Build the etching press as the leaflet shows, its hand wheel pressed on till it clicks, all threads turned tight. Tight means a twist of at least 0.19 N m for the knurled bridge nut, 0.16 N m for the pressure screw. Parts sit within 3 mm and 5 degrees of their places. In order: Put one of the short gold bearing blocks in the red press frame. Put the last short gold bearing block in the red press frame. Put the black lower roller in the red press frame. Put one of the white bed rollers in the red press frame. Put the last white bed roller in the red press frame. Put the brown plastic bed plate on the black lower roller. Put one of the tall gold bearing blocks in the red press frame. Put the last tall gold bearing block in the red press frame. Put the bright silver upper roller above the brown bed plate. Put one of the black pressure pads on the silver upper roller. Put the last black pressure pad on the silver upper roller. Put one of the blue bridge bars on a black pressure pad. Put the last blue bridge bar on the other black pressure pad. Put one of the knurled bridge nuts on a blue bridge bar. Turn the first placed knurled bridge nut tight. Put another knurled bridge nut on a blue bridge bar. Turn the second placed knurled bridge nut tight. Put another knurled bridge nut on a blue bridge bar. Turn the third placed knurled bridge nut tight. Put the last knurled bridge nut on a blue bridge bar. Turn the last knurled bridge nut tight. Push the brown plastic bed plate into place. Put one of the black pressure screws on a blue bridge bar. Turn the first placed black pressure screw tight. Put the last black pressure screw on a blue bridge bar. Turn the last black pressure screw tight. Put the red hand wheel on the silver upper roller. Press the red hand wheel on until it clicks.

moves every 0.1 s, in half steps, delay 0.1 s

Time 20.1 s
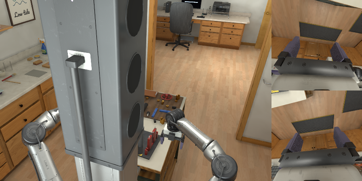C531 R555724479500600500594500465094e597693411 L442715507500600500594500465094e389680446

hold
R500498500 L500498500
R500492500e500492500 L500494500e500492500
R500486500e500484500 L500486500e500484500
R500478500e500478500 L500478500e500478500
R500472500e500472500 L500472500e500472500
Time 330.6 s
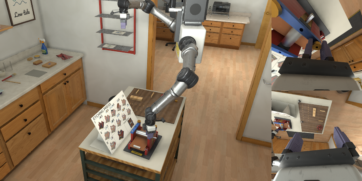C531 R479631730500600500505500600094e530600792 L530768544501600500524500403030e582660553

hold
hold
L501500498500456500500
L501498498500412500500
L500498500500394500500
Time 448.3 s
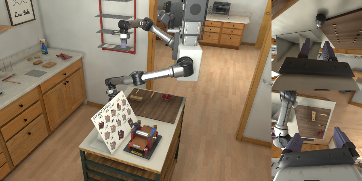C531 R479674730500600500505500600094e530642792 L463782671531581451584500553039e510713651

R500534500e501536498 L500534500e499536496
R500522500e504530495 L500524500e496528492
R500510500
L500502500
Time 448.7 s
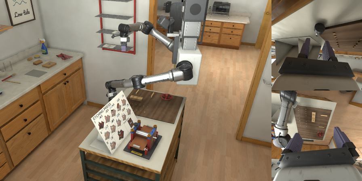C531 R479681731500600500505500600094e530650792 L463789671531581451585500553039e510720650

hold
hold
hold
L498504499504500495500
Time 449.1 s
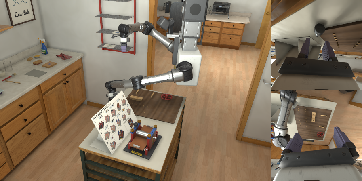C531 R479681731500600500505500600094e530650792 L463790671531581451584500553039e510721650

L496508499507500492500
L498514499507500492500
L499520502506500494500
L499526502504500495500
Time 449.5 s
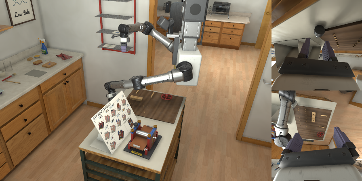C531 R479681731500600500505500600094e530650792 L463791671535582454584494553039e511722652

L501530503
L504530501
L502524501
L500514500
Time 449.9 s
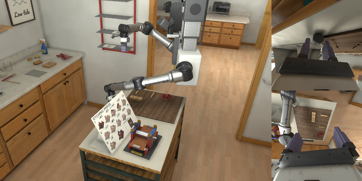C531 R479681731500600500505500600094e530650792 L463797671537582456584491553039e513727657

L500506500
hold
L500500500500500500461
hold
hold
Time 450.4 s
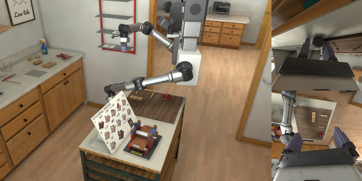C531 R479681731500600500505500600094e530650792 L463799671537582456584491553039e513728659

hold
hold
hold
hold
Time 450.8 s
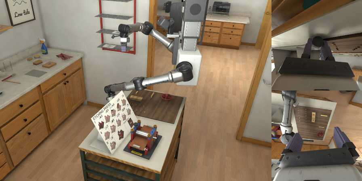C531 R479681731500600500505500600094e530650792 L463799671537582456584491553028e513728659

hold
L500484500
L502468501
L511470506
L526482516500500500500
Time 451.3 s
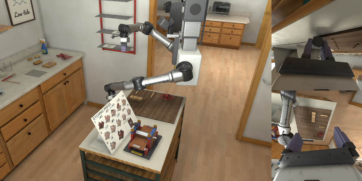C531 R478681731500600500505500600094e530650792 L463794671536582456584491553028e512726655

L549482530
L565476538e492476450
L572472543e493476459
L570472542e494480475
